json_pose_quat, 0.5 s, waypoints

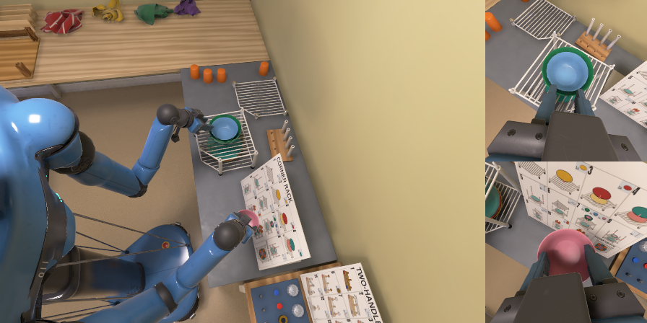R 508 4 1069, 39 27 -88, 57 -82 0, 63. L 455 430 1106, 60 23 -77, 36 -93 0, 34. Base. Camera 380 -174 1997, 17 41 -90, 96 -26 7
{"right": {"position": [0.508, 0.004, 1.069], "rotation": [0.073, -0.925, -0.292, -0.231], "gripper": 0.063}, "left": {"position": [0.455, 0.430, 1.106], "rotation": [0.062, -0.924, -0.170, -0.336], "gripper": 0.034}, "base": [0.000, 0.000, 0.000]}

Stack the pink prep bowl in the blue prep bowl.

{"right": {"position": [0.507, 0.004, 1.069], "gripper": 0.070}, "left": {"position": [0.453, 0.430, 1.107]}, "base": [0.001, 0.021, -0.018]}
